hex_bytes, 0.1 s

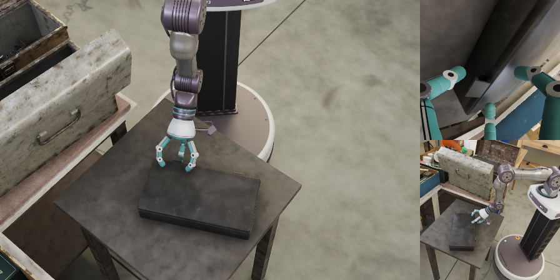R -89 1200 750, -15 74 -66, -15 -67 -72, 66, tips 0 -40 120, 34 20 120, -34 20 121. Camera 1256, 0 82 57, 100 0 0

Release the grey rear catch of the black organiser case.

8267CE7D48008137EB72B800800800800800800800800800
